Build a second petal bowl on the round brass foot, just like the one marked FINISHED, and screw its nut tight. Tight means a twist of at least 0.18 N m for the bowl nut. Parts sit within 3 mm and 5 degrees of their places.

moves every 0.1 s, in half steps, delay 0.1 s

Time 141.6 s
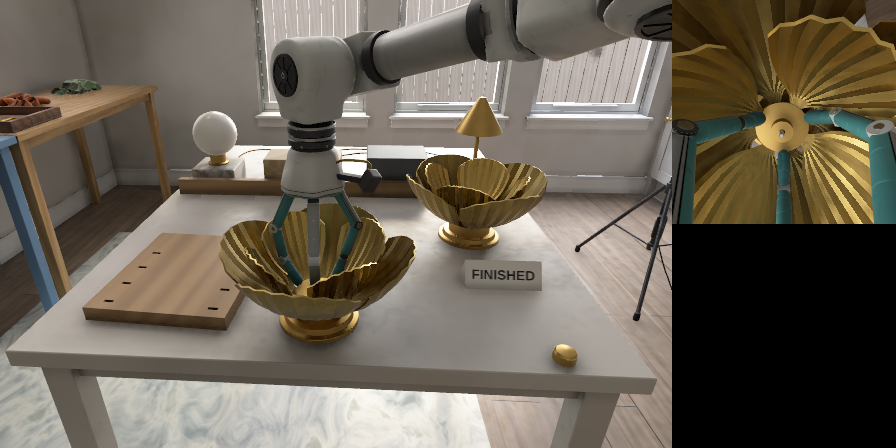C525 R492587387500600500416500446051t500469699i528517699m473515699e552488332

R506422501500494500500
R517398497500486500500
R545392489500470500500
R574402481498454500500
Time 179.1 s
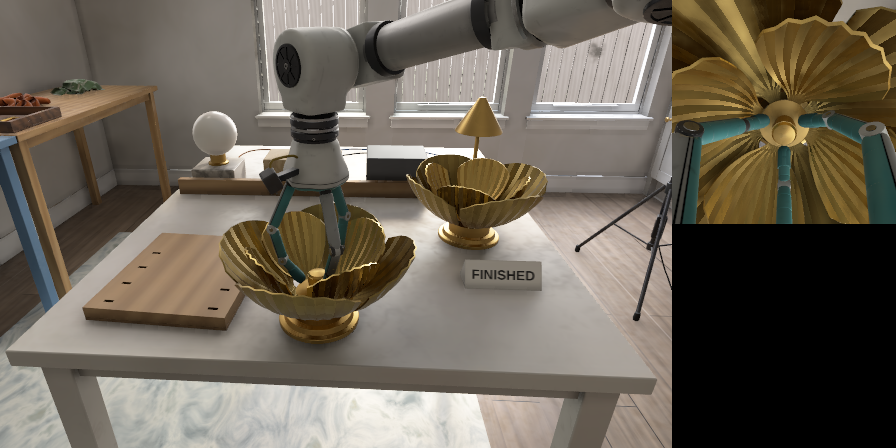C525 R493585387500600500457500590038t500474699i522513699m478513700e552486332

hold
Rt500503500i499499500m502499500
R498502502t500505500i497498500m504497500
R496500501500502500500t500505500m504497500
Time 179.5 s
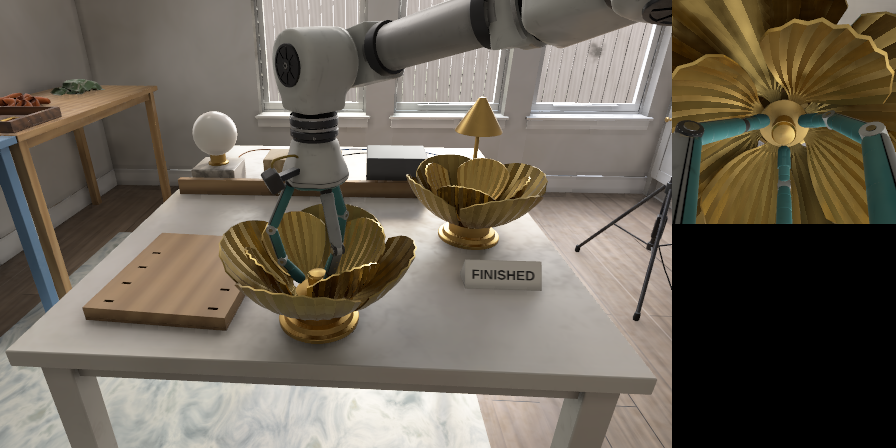C525 R493585388500600500456500590035t500476699i521512699m479512699e552486332

R496500501500504500500t500505500i497498500m504497500
R497502503500512500500i497498500m503498500
R497502503500552500500t500501500i497498501m501500500
R497502503500596500500t500505499i495497499m507496498
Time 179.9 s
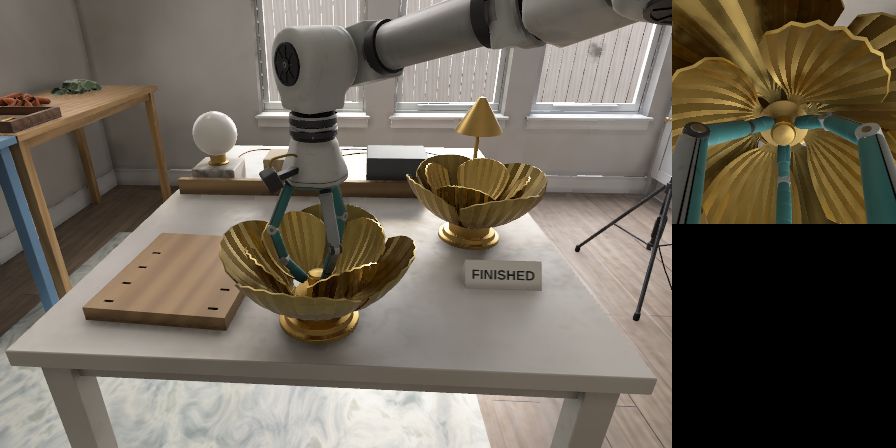C525 R493585387500600500460500592027t500481700i518510699m483510700e552486332

R498502502500630500500t500514495i485492494m517490493
R498504502500642500500t500520492i479488490m523484489
R498502502500646500500t500517494i483491493m519486492
R497502503500646500500t500515496i484490494m516485493
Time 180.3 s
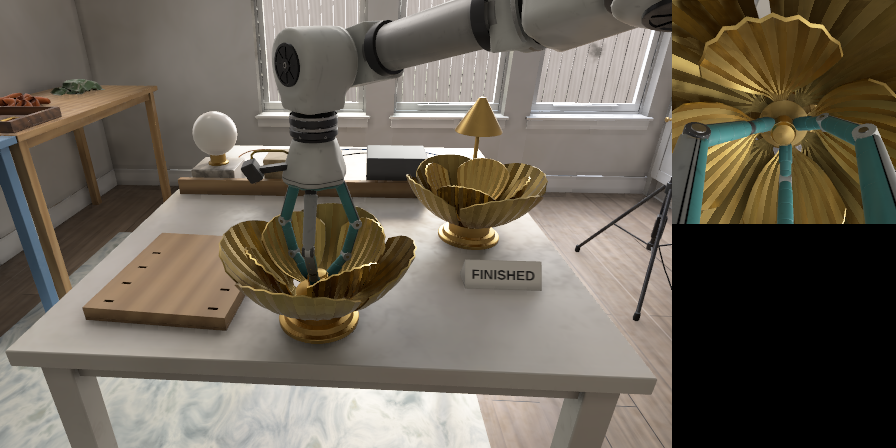C525 R493585387500600500532500595023t500482699i515509698m486511699e552488331

R497502503500646500500t500516495i483489493m518484492
R497502503500648500500t500517495m518483492e513488476
R498502502500648500500
R497502503500644500500
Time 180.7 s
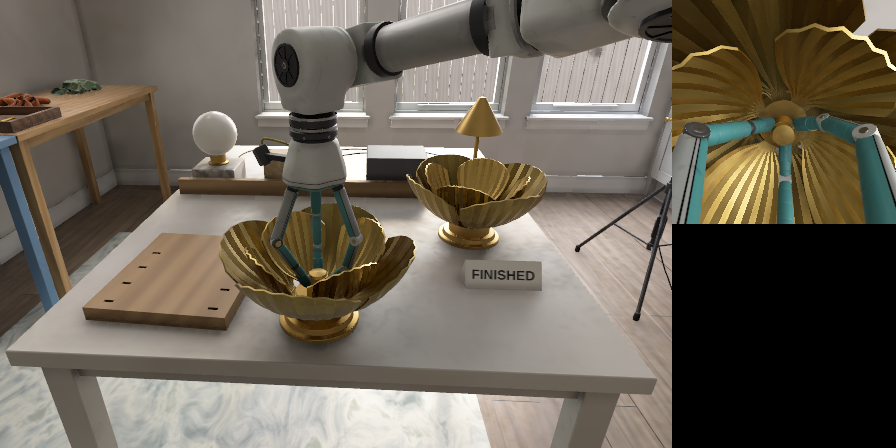C525 R493585387500600500593500536023t500482699i515509698m485510699e552489331

R497502503500620500500t500515495i484490494m517484492
R497502503500592500500
R497502503500572500500i485490494m516484493
R495502503500566500500
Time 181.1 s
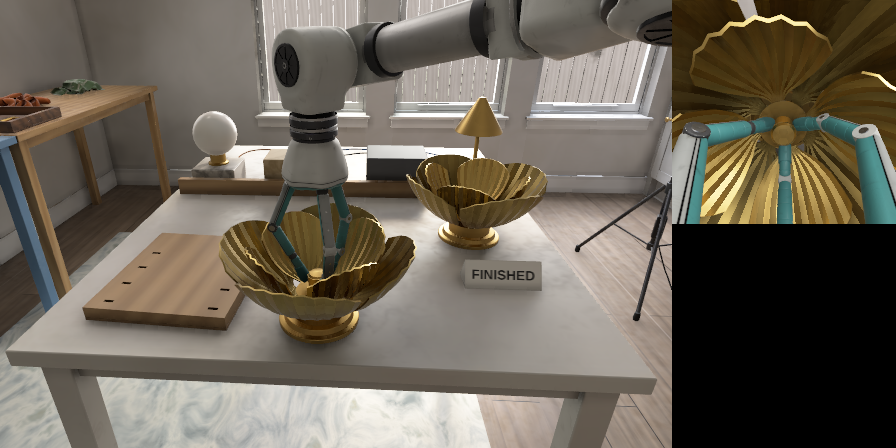C525 R493585387500600500595500469023t500482699i515509699m485510699e552490331

R495502503500564500500
R497502503500564500500m516483492
R497502503500562500500
R497502503500562500500
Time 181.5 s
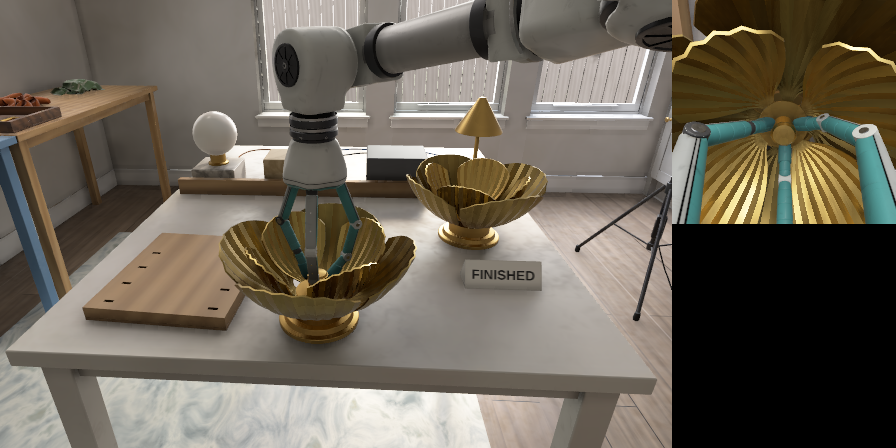C525 R493585387500600500577500436023t500482699i515509699m485510699e552490330

R497502503500562500500
R497502503500564500500
R497502503500564500500m516482492
R497502503500564500500e512482480
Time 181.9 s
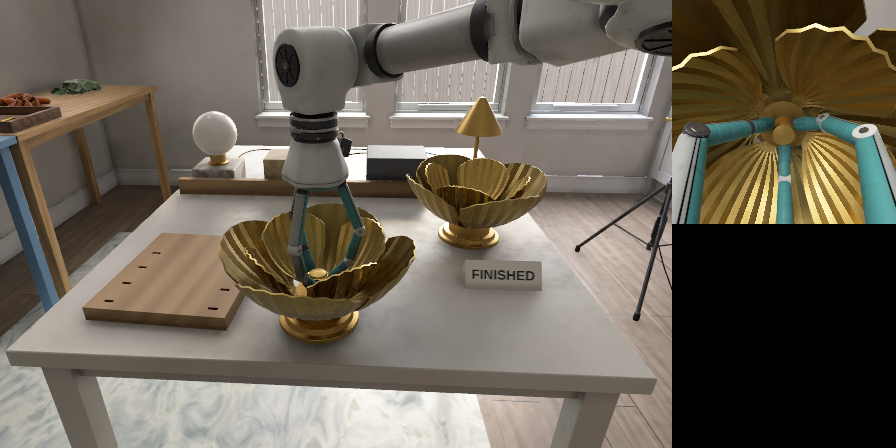C525 R493585387500600500548500412023t500482699i515509699m485510699e552491330

R497502503500562500500
R497502503500562498500
R497502503500562498500
R497502503500564500500m515481492
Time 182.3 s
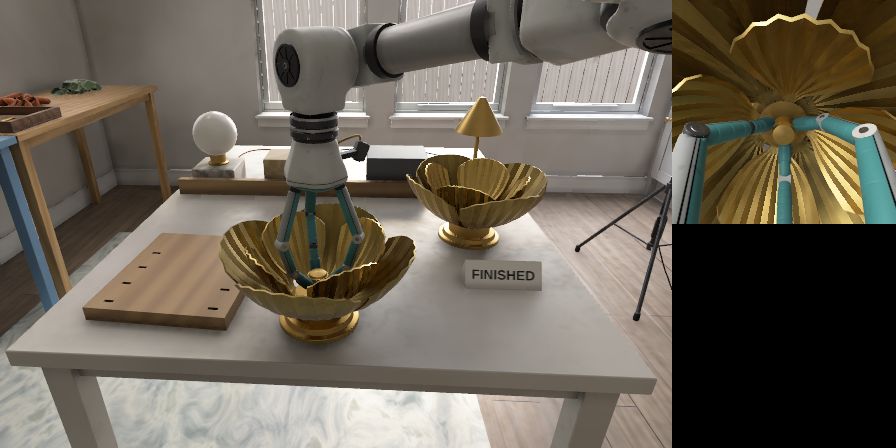C525 R493585387500600500512500401023t500482699i515509699m485510699e552491330

R497502503500564500500
R497502503500564500500
R497502505500564500500
R499502506500564500500t500517495i483492494m514479492
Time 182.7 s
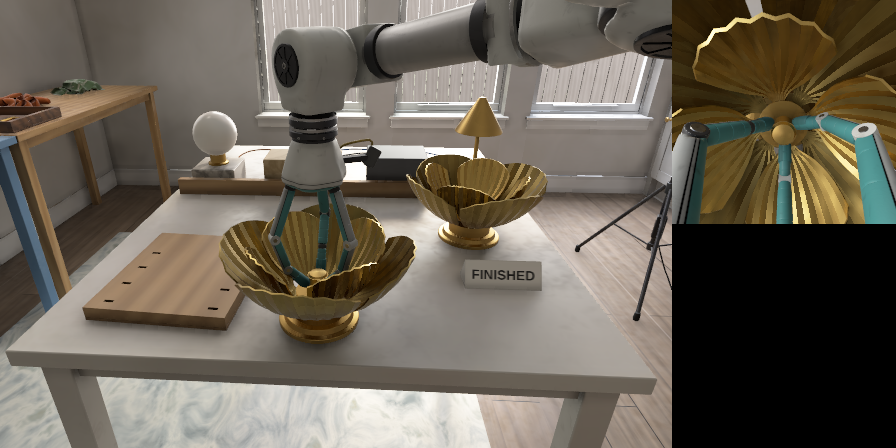C525 R493585387500600500475500403023t500481699i516508699m486510699e552492330

R499502504500564500500
R500502502498564500500i479492492m515486493
R500502500500564500500t500513495i480492492m515492494
R500502500500562500500t500512496i481494493m514493495
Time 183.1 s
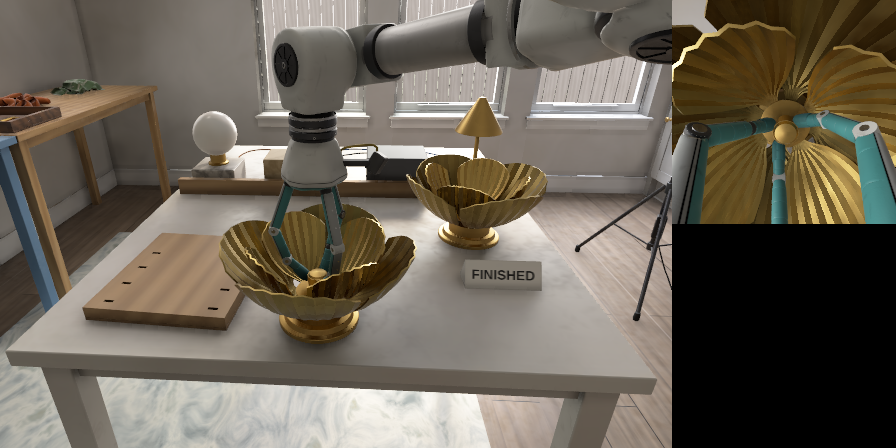C525 R492585388500600500441500419023t500483699i519507699m484503698e552492329

R500502498500550500500m512493495
R500502498498536500500i478496493m512490494
R501502496498526498500t500512496i477497493m513489494
R499502496498522498500
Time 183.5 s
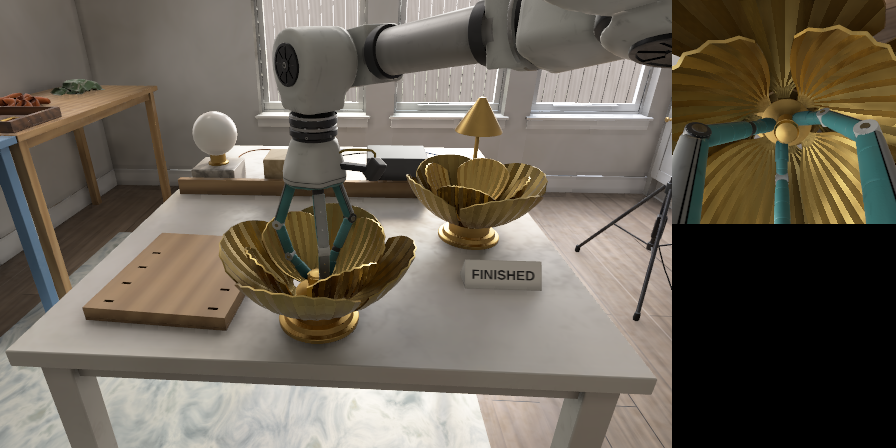C525 R493585388499600501421500438023t500483698i521506699m486506698e552493329

R499502496498522500500t500513496i474497492
R497502497498522500500t500514496i474497492m517487493
R496502501500522500500i476498492m519486492
R496502501500522500500i476500492m519486492
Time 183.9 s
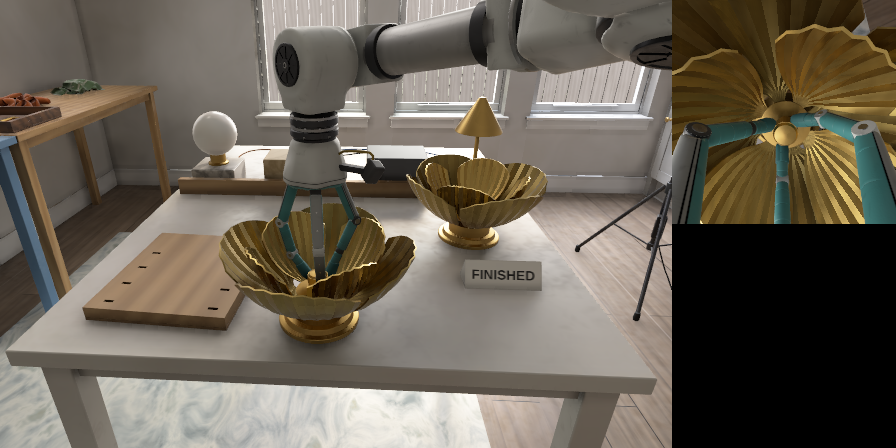C525 R493585388500600500414500449023t500484698i518504698m483508699e552493329

R496502501500522500500t500512496i477501493m517486493
R496502501498520500500i476503493m516485493
R494502501498520500500
R494502501498524500500t500510497i477505493m515484493
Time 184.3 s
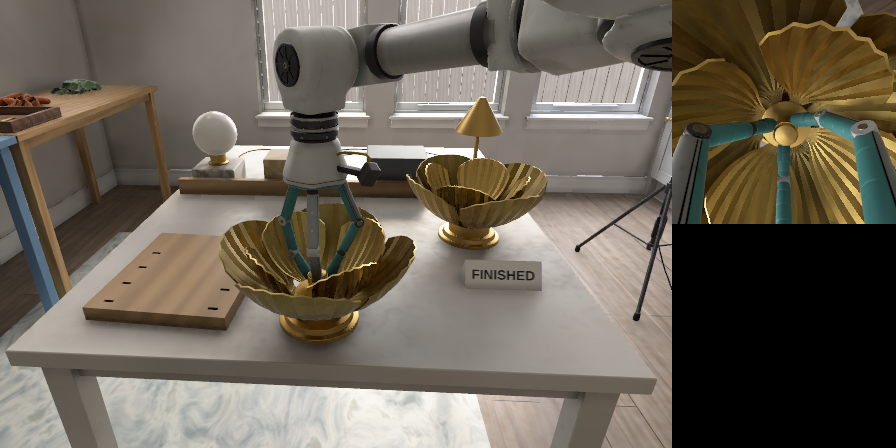C525 R493585388500600500408500460023t500484698i518504698m483509699e552493329

R494502501500536500500
R492502500500548500500t500507498i477504494m520492493e515482479
R490502500500558502500i479505494m518494494e515480479
R489502502500560502500t500505499i479505495m517494495
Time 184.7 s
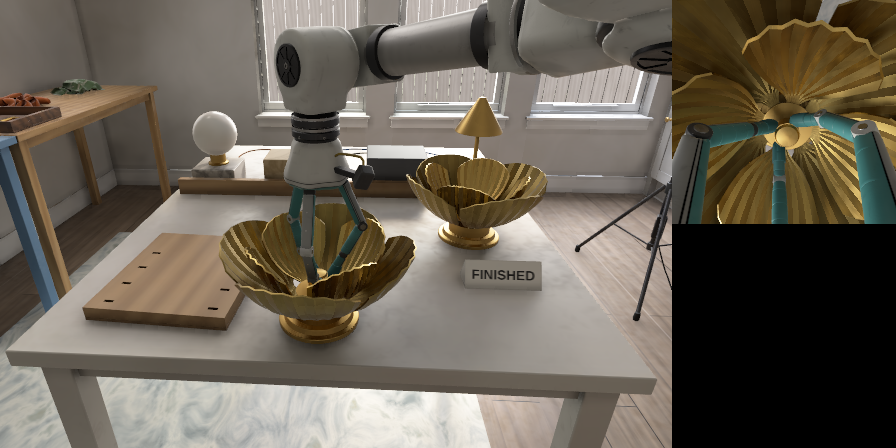C525 R494585388501600500402501481021t500486698i518503698m483505699e552493329

R490502500500550502500i479507495m515493495
R490502500500536500500i479508496m514491495
R489502502500526500500t500505498i481510496m513490494
R489502504500522500500t500504499i485511497m512489495
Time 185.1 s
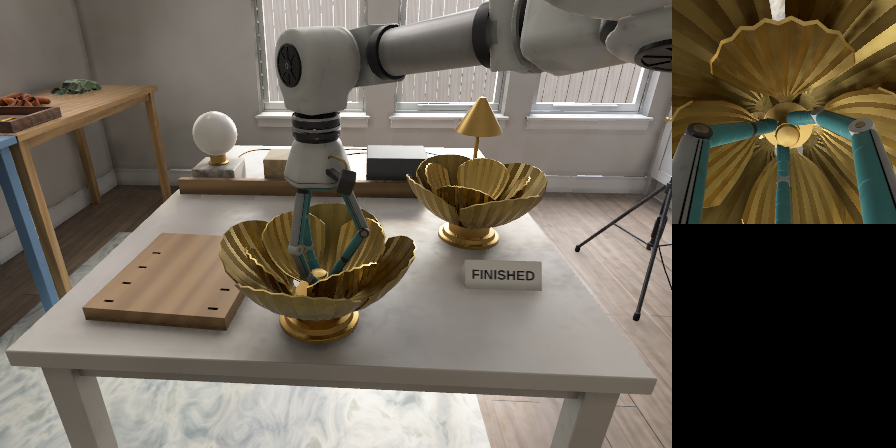C525 R494585387501600500400501509022t500485698i517499698m483509699e552493329

R489502504500522502500i487511498m511489495
R489502504500522502500i486512498m511488495
R491502504500522502500m511487495
R491500504500520500500i488514499
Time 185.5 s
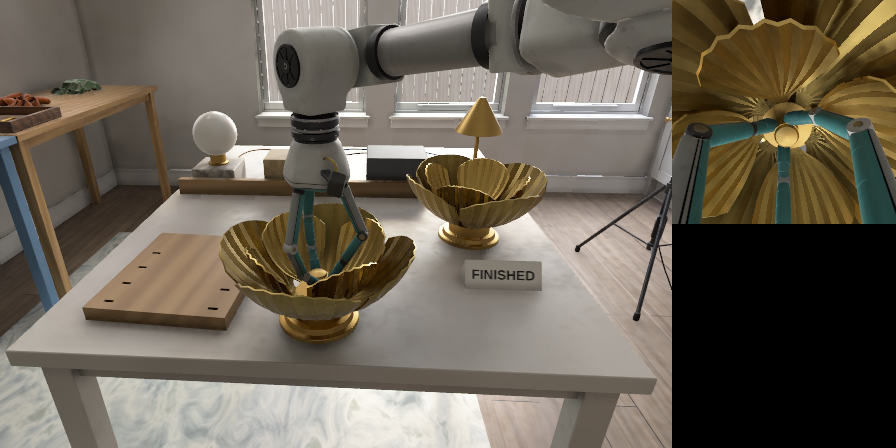C525 R494585387500600500402500522022t500485698i516497697m483510699e552493328

R491500506500520500500m510487496
R491502506500520500500i489515499m510487496
R491502504500522502500t500503499i490515499m509488496
R491502504500520502500
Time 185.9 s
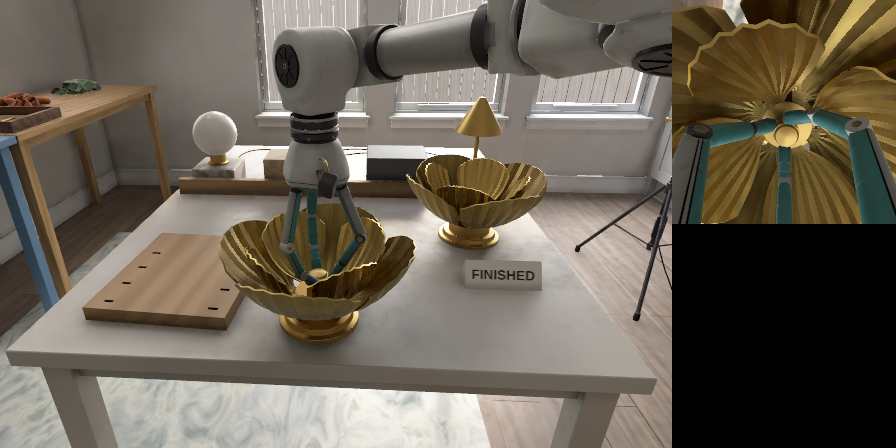C525 R494585387501600500406501533022t500485699i517495697m483511699e552494328

R491500504500516502500t500502500i491516500m508489497
Rt501500500i492515500m510496497
Rm509497497
Rt500499500i494515501m508498498
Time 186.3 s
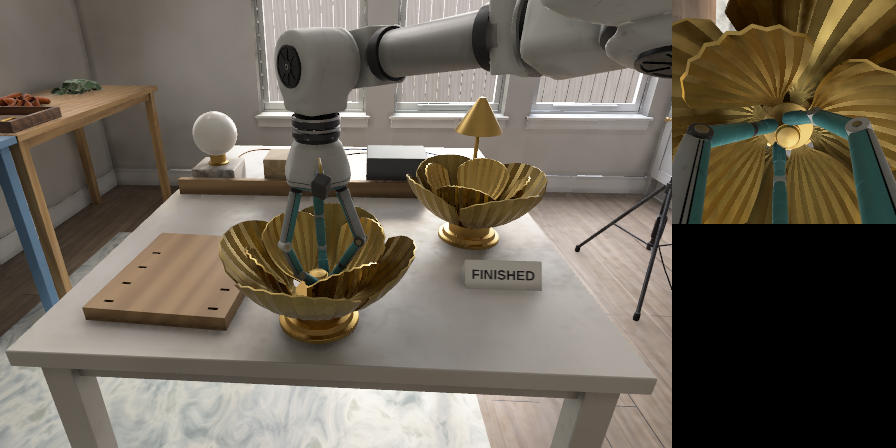C525 R494585387500600500409500542020t500485698i516495697m482504699e552494328

Rt500498500i495515501m508499498
R489500506t500501500i497509501m508501499
R493502505500498500500t500499500i499510501m505503499
R497502503500490500500t500494501i504513502m500505500
R498504502500452502500t500490501i506515502m496507500
R495504503500412502500i505514502m496506501
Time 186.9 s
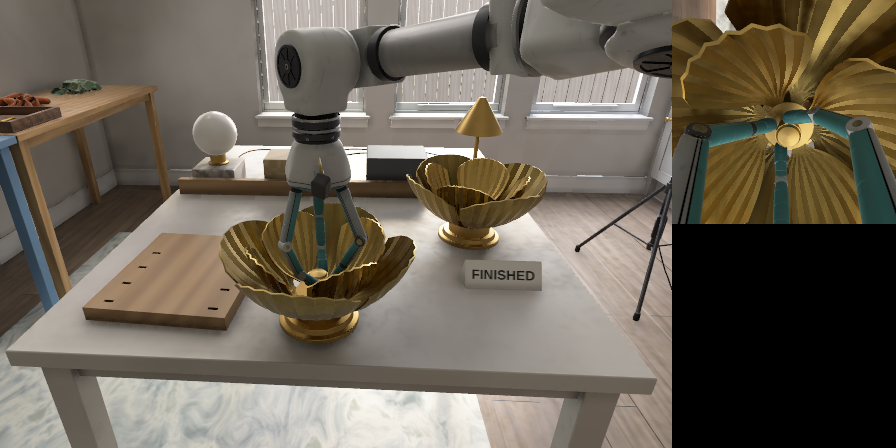C525 R494585387500600500408500539028t500480699i520504698m481508699e552494328

R500504502500382500500i502507501m496504500
R500502502500370500500i500503500m499501500
R500502502500366500500i499501500
R500504502500366500500
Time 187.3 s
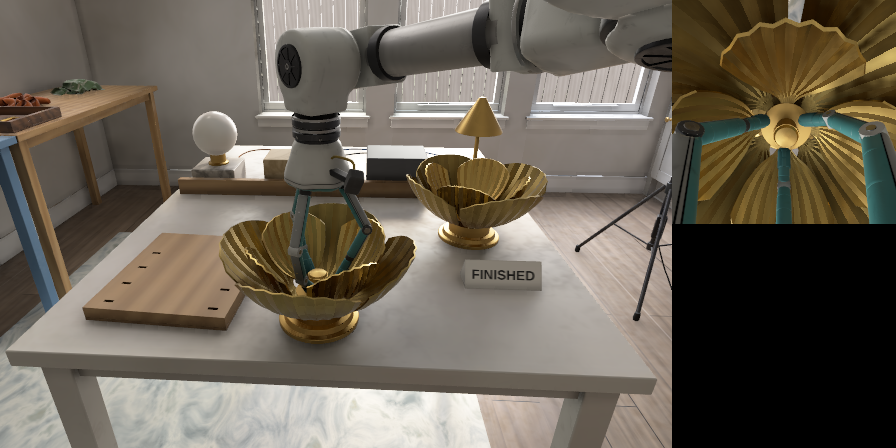C525 R494585387500600500404500473039t500475699i522513699m478513699e552493328

R500504502500368498500
R500504502500368498500e514472484
R498502502500366500500
R497502503498366500500
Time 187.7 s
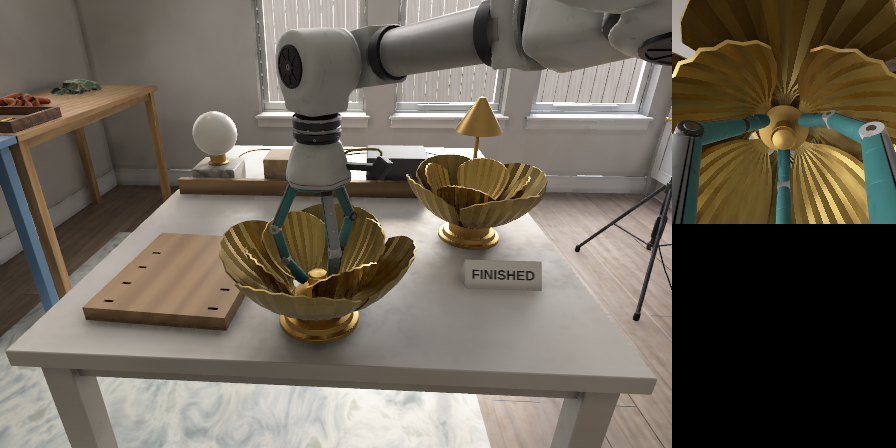C525 R494585387500600500452500412038t500475699i522513699m478513699e552491329

R497502503500366500500
R497502503500374500500
R498502502500412500500
R498502502500454500500
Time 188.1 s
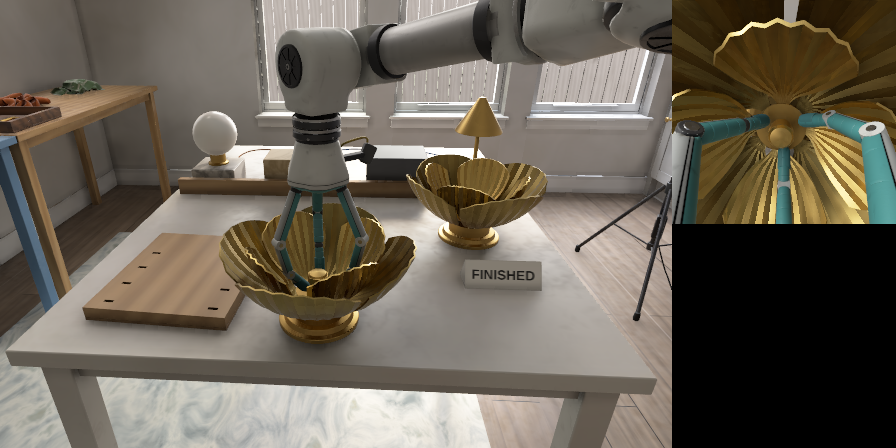C525 R494585387500600500527500404038t500475699i522513699m478513699e552490329

hold
hold
hold
R493502503t500503500i498499500m502499500
R491500504500502500500t500505500i496498500m504498500
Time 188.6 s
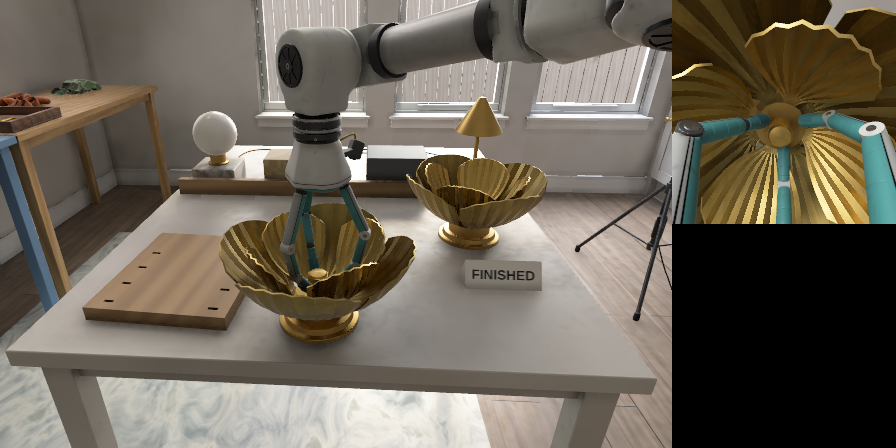C525 R494585387500600500538500407038t500475699i522513699m478513699e552490329

R491500504500504500500t500505500i496498500m504498500
R493500505500508500500t500505500i496498500m504498500
R495502503500522500500i496498500m504498500
R497502503498538500500t500507498i492495498m508495498
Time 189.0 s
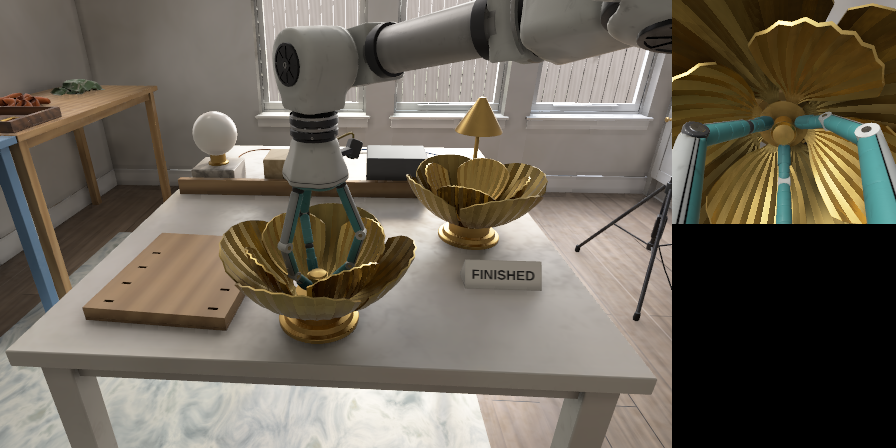C525 R493585387500600500535500406027t500481700i517510699m483511699e552491330

R498504502498552500500t500515495i482489493m518489493
R497502503500558500500t500519493i476487490m522485490
R500502502500560498500t500516494i479490491m517486492
R500502502500558498500t500514495i479493492m514486493
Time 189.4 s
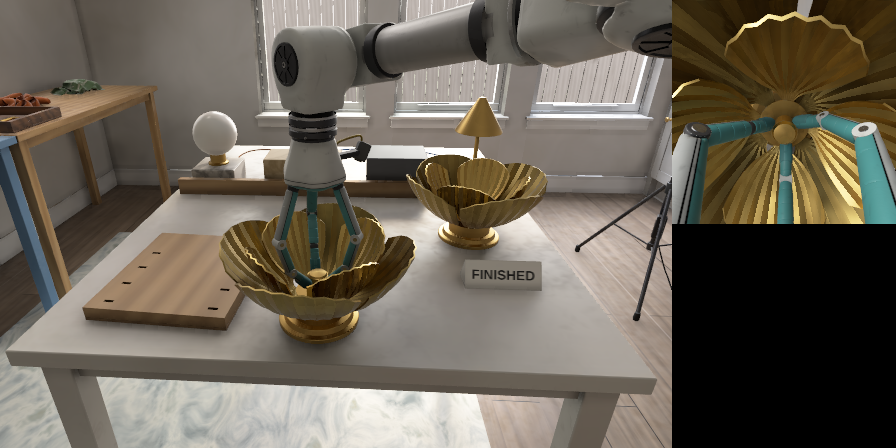C525 R492585387500600500506500400023t500483699i518507699m487511698e552491330

R502502502500558500500t500513496i479495493m511488495
R502502500500558500500i477497493m511488495
R502502498500548500500t500514495i473497491m511487494
R498502500500534500500i476499492m514484493
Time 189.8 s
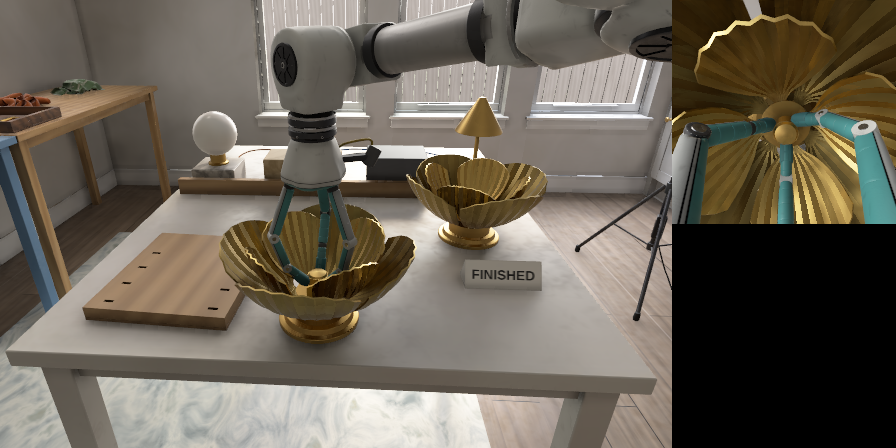C525 R493585388500600500473500404023t500483699i517504699m486512699e552492329

R496502501498524500500i478502493m514482493
R496502501498520500500i477503493m514480492
R496502501498520500500i475503493m514478492
R496502501500520500500i474504492m514477492
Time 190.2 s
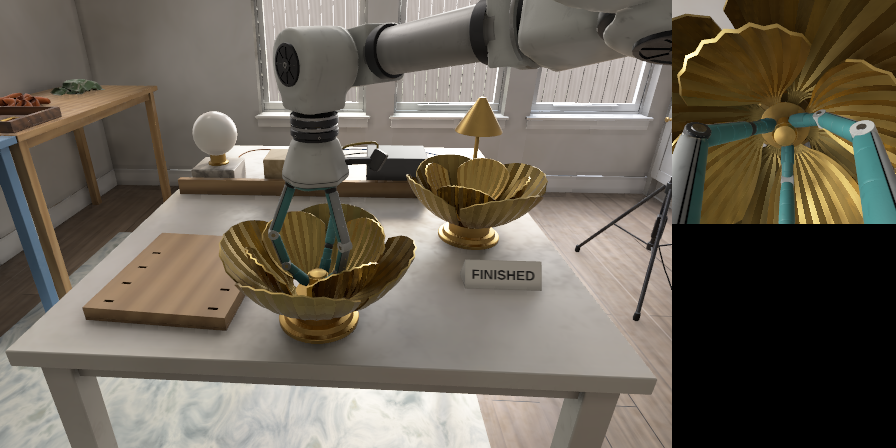C525 R493585388500600500459500409022t500484698i517503698m486513698e552492329

R498502502500496500500i474505492m513477492
Ri474506492m513476492
hold
R495502503m513475492
